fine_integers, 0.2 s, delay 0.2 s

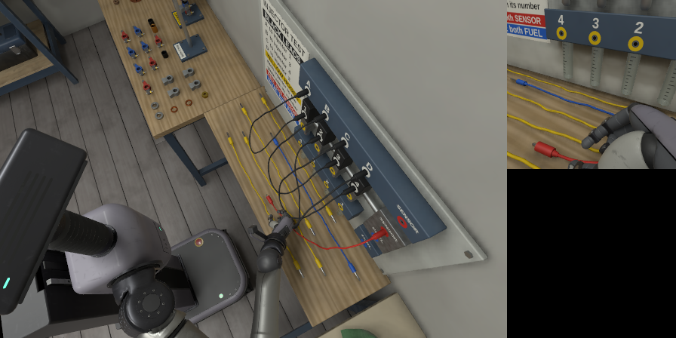R 439 -44 860, -4 69 -72, 100 5 -1, 8, tips 12 24 104, 13 54 105, 6 37 62, -8 34 55. Base. Camera 342 -254 1819, 10 38 -92, 89 -44 -8
43911,-4351,85967,-17283,-18042,-6759,841,1245,2449,10409,1300,5415,10538,560,3686,6179,-815,3353,5524,0,0,0

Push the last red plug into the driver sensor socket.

43954,-3648,85515,-17415,-17779,-6682,886,1226,2430,10411,1297,5355,10534,556,3690,6173,-813,3352,5534,-2,-2,0
